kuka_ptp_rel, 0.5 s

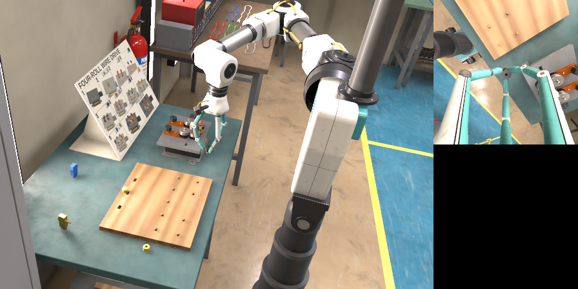R joints 100 66 -111 129 -95 78 -61, 338 -219 120, 0 0 -100, 57 -82 0, 19, tips 0 -15 198, 15 8 200, -14 8 199. Torso joints 432. Camera 86 879 918, 17 -80 -57, -95 -29 12

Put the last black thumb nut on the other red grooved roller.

PTP_REL {A1 4.78, A2 8.92, A3 -0.44, A4 -12.14, A5 4.02, A6 3.75, A7 -61.78}
GRIP(4.0)
